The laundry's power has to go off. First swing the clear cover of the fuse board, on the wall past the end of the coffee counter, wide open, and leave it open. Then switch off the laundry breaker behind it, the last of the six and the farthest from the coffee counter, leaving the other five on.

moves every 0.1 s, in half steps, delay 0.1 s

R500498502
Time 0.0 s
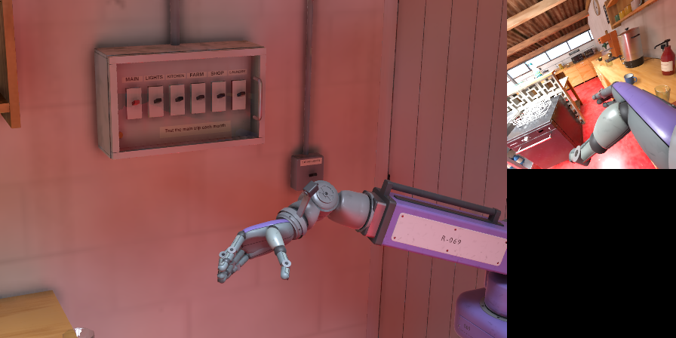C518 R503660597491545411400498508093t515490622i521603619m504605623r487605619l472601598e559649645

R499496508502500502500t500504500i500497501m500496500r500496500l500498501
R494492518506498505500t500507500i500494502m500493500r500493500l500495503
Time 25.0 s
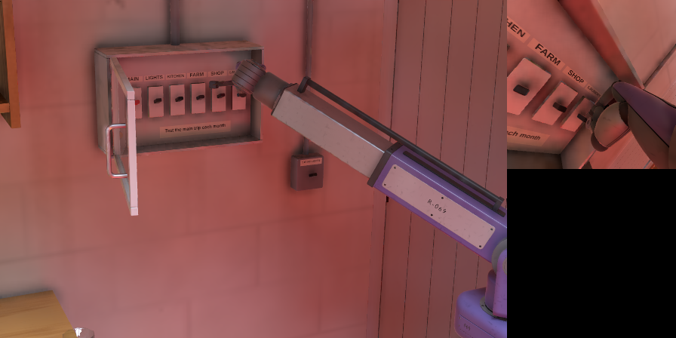C518 R497618792500575566501434575000t522545580i517552620m506537586r492532578l481532571e521610728

R500538504i501496499
R499536506
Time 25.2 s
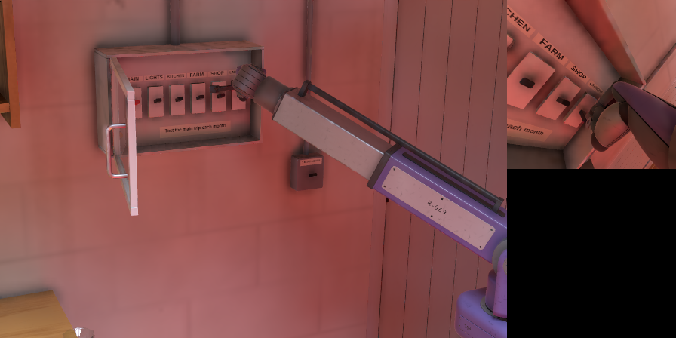C518 R497621792500575566501434575000t522545580i517553620m506537586r492532578l481532571e521613728

R499534510
Ri501494498
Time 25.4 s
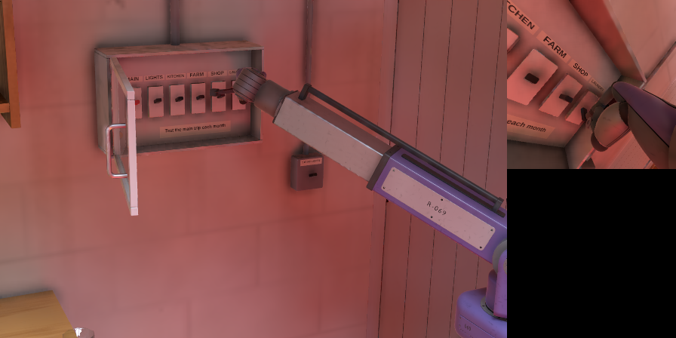C518 R497622791499575567501433575000t522545580i517556621m506537586r492532578l481532571e521614727

hold
hold
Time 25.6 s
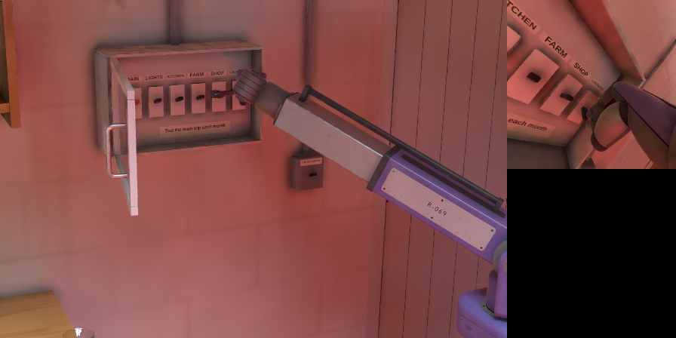C518 R497622791499574567501433574000t522545580i517557621m506537586r492532578l481532571e521614727

R499518514i501490497
R501506508
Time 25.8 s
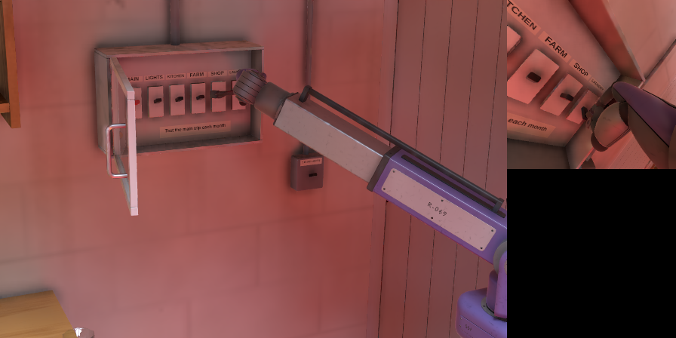C518 R497622791499574567501433574000t522545580i517557621m506537586r492532578l481532571e521614727

R505486490i501489497
R511468465i502489496
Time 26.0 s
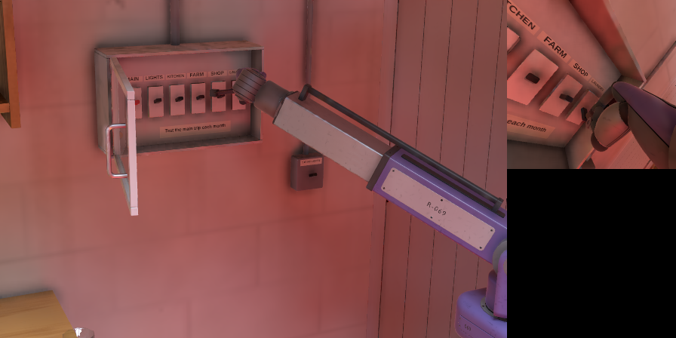C518 R497621791500575566501434575000t522545580i518550619m506537586r492532578l481532571e521612727

R519456429498498500500
R525462406498492500500i500501500
